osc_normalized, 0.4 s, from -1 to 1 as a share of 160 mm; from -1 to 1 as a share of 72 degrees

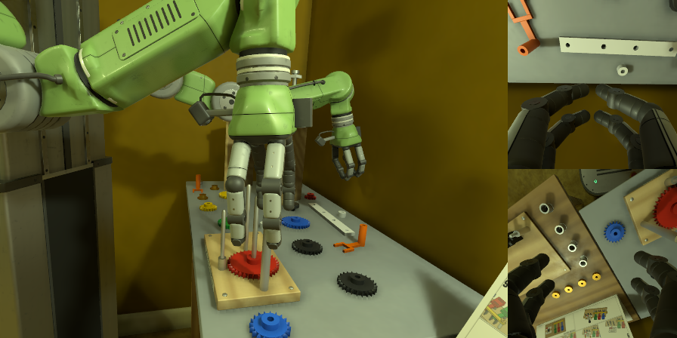R 345 -181 213, 9 0 -100, 10 99 0, 100, tips 18 -58 146, 18 58 146, -18 58 146, -18 -58 146. L 545 374 164, 26 10 -96, -36 93 0, 6, tips 18 11 145, 18 -12 145, -18 -10 145, -18 10 145. Base. Camera 369 -517 335, -12 97 -20, 99 14 5

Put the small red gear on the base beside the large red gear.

[0.000, 0.000, 0.000, 0.000, 0.000, 0.000, -0.59, 0.000, 0.000, 0.000, 0.000, 0.000, 0.000, 0.000, 0.000, 0.000, 0.000, 0.000, 0.000, -0.087, 0.551, -0.216, 0.051, -0.063, 0.385, 0.82, 0.000, 0.020, 0.013, 0.000, -0.019, 0.014, 0.000, -0.026, 0.014, 0.000, 0.026, 0.014, 0.000, 0.000, 0.000]
